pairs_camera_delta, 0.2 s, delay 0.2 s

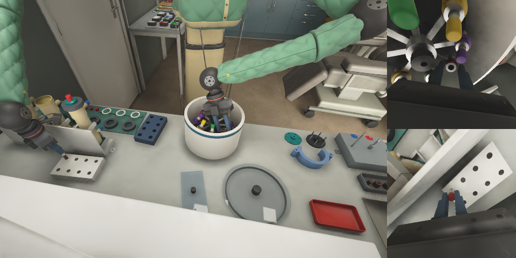R -541 84 718, 10 60 79, 79 44 -43, 15. L 126 -4 750, 29 89 34, 84 -6 -54, 32. Base. Camera 1429, 1 -70 -72

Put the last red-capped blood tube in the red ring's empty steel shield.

R: position x=+0 y=-4 z=-5 rotation rx=-0.1 ry=-0.1 rz=+0.1 grip=-15 | L: position x=-3 y=-6 z=-2 rotation rx=+0.0 ry=+0.1 rz=+0.1 grip=+1 | base forward=+0 left=+0 turn_left=+0.0
